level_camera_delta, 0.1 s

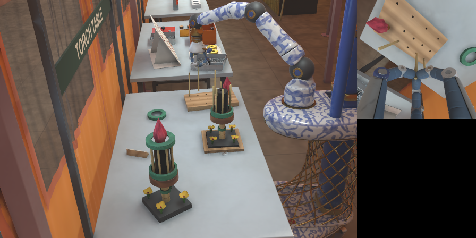R 60 783 1972, 0 100 2, -97 1 -22, 3, tips 0 -11 132, 8 4 132, -8 4 132. Base. Camera 985, -3 49 87, 100 6 0

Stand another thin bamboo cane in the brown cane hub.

R523476462500483500497t500504498i494497496m506497496 B500500500
